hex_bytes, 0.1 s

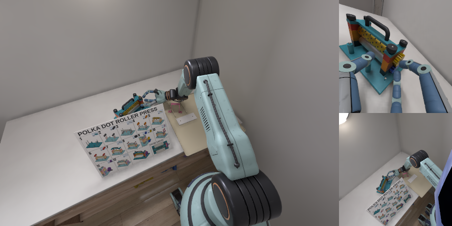R -163 656 583, -95 30 7, 13 17 98, 48, tips 0 -59 147, 15 9 146, -14 13 147. Base. Head -26 54. Camera 732, 0 81 58, 100 0 0

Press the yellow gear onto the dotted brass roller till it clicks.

809820849800800800A9D800800800800800800800800800800800800800800
